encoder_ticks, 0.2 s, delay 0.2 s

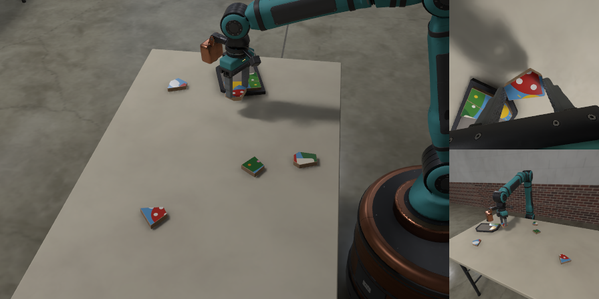R joints -10 8 101 0 71 28, 717 115 860, -1 0 -100, 31 95 0, 67. Camera 210 1462 1777, 30 -72 -63, -93 -37 -1
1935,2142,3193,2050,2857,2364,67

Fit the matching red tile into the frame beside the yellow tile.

1978,2157,3174,2045,2857,1849,57
